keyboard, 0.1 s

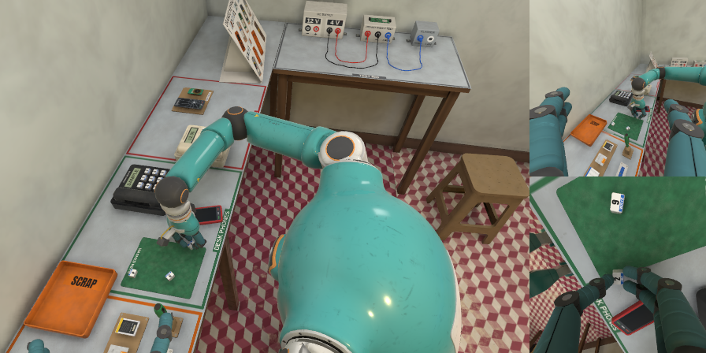R -202 835 449, 2 100 0, -87 2 49, 12, tips 0 -14 145, 12 15 146, -12 15 147. L -200 458 109, -31 17 93, 95 14 29, 126, tips 0 75 145, 12 -74 147, -12 -74 147. Base. Camera 879, 0 77 64, 100 0 0

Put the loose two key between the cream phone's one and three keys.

R> a1 r13 w23 e9 l1 x12
